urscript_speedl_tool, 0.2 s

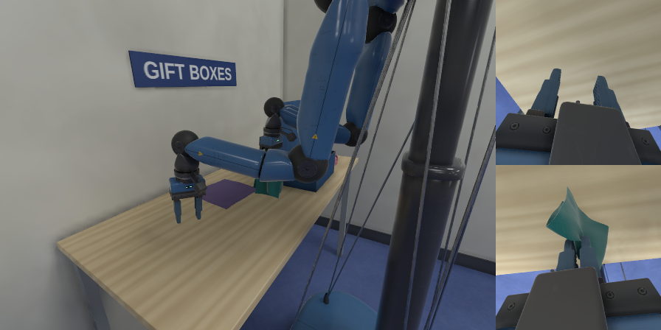R 74 287 853, -8 100 0, 55 4 84, 10. L -193 353 613, -10 99 4, 90 7 43, 48. Base. Camera 471, -1 31 95, 100 4 0

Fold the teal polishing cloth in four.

speedl(in_tool([-0.015, 0.188, -0.088, 0.07, 0.18, 0.02]), a=5) # right
rq_move(240) # right
speedl(in_tool([0.000, 0.000, 0.000, 0.00, 0.00, 0.00]), a=5) # left
rq_move(124) # left
set_base([0.000, 0.000, 0.00])
